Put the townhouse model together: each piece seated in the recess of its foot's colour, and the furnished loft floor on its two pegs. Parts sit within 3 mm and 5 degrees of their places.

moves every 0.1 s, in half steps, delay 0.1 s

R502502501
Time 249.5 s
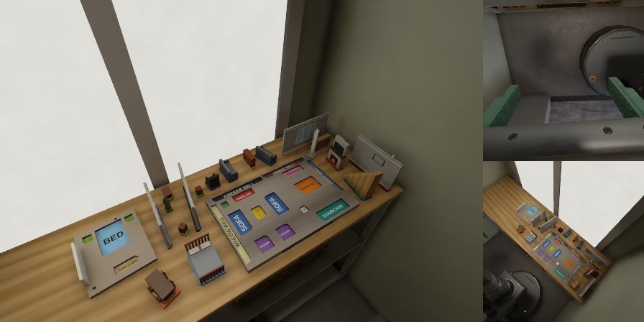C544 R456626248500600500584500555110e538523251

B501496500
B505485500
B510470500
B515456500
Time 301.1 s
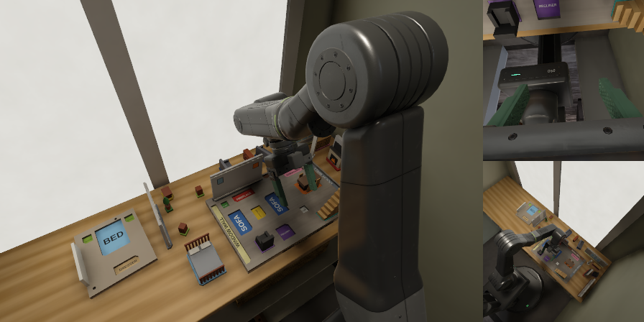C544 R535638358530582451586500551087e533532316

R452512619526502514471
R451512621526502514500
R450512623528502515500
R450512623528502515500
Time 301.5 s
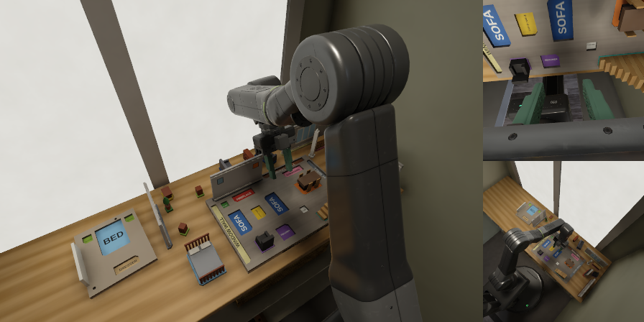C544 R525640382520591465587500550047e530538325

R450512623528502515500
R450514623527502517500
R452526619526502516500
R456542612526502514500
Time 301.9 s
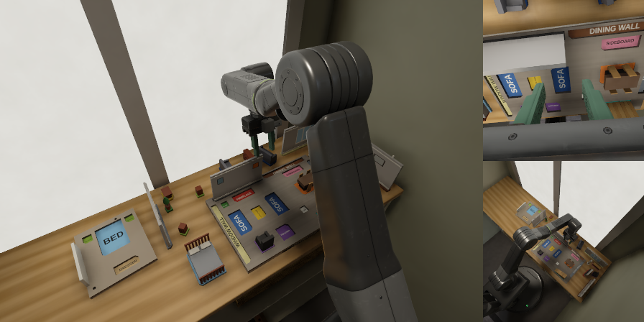C544 R515642408509598483587500549046e527547335

R463568594523502512500
R472584569518502509500
R484580539
R492560516
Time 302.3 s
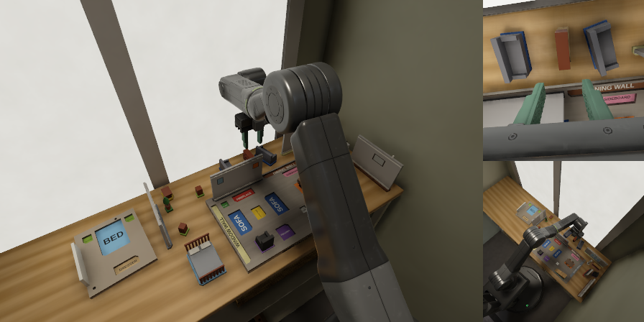C544 R507655428501600498588500547046e523559346

R496534503504500502500
hold
hold
hold
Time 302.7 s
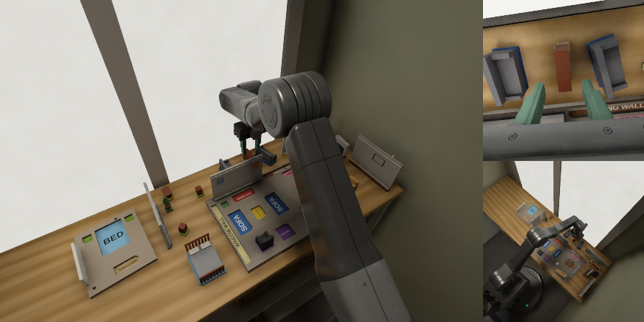C544 R506664430500600500588500547046e522563349

R501500498
hold
hold
R504498497
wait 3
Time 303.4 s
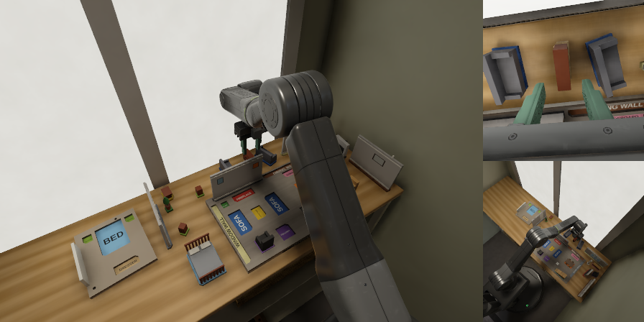C544 R506663430500600500588500547046e522563349

R495524504
R493544510500498500500
R492552511
R495542509501498498500
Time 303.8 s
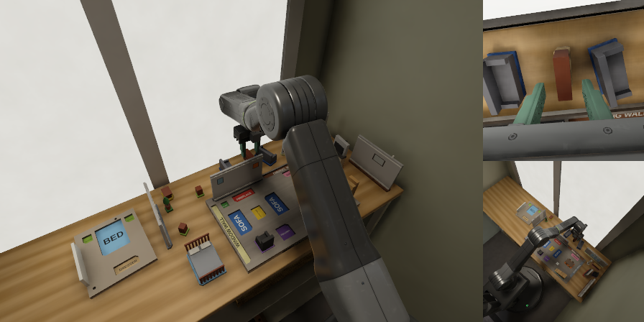C544 R505669432500600500588500548046e521566351

R497526505
hold
hold
R501500498500500500467
hold
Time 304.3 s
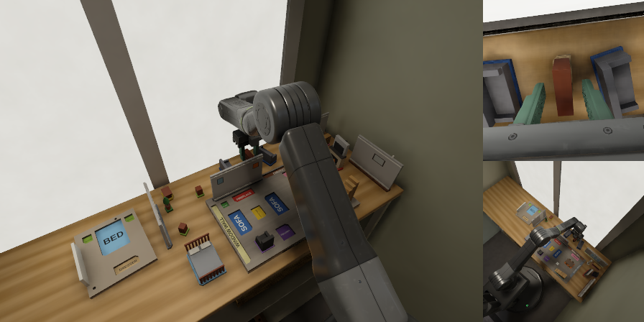C544 R505674433501600500588499548046e520570353

hold
hold
hold
hold
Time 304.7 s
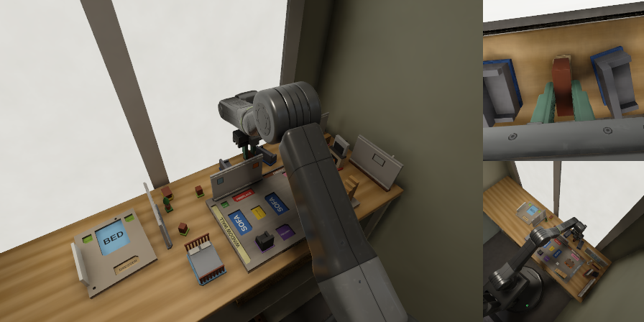C544 R505674433501600500587499548019e520570353

hold
R501500498500500500492
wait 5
R499474497
R494444494500502500500
R471418482502510501500
R443412467500520500500
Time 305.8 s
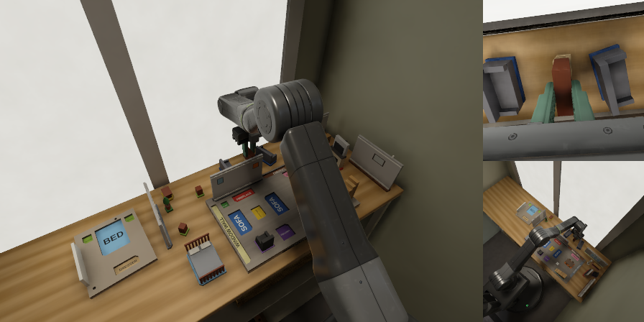C544 R504668433501600500588500548019e520568351

R419422452500530500500
R407444441500534500500
R400462433499538502500
R399470426497540501500
